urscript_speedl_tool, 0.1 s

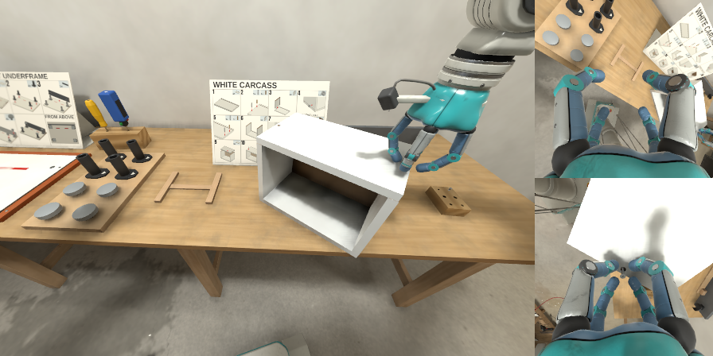R 255 190 258, 0 100 2, 73 -1 68, 23, tips 0 -18 123, 18 0 123, 0 18 123, -19 0 123. L -370 42 224, 9 82 57, 12 -57 81, 70, tips 0 41 123, 42 0 123, 0 -42 123, -41 0 123. Base. Head -15 42. Camera 428, 0 67 74, 100 0 0

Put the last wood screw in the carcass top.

speedl(in_tool([-0.015, 0.038, -0.116, 0.01, 0.00, 0.04]), a=5) # right
rq_move(229) # right
set_thumb([0.000, 0.011, 0.000]) # right
set_index([0.000, 0.000, 0.000]) # right
set_middle([0.000, 0.000, 0.000]) # right
set_ring([0.011, 0.000, 0.000]) # right
speedl(in_tool([0.000, 0.000, 0.000, 0.00, 0.00, 0.00]), a=5) # left
rq_move(113) # left
set_thumb([0.000, 0.000, 0.000]) # left
set_index([0.000, 0.000, 0.000]) # left
set_middle([0.000, 0.000, 0.000]) # left
set_ring([0.000, 0.000, 0.000]) # left
set_base([0.000, 0.000, 0.00])
set_head([0.00, 0.00])
